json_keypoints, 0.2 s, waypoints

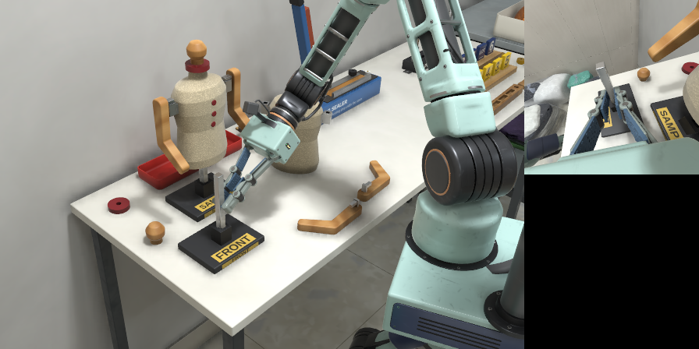R 453 -17 105, 29 76 -58, 93 -37 -1, 13. Camera 28 842 799, 31 -77 -55, -92 -38 1
{"arm": {"points": [418.0, -108.2, 175.2, 438.0, -11.2, 105.5, 468.5, -23.2, 105.3]}}

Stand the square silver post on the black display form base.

{"arm": {"points": [418.0, -108.2, 174.2, 426.8, -6.8, 104.6, 479.8, -27.6, 104.2]}}
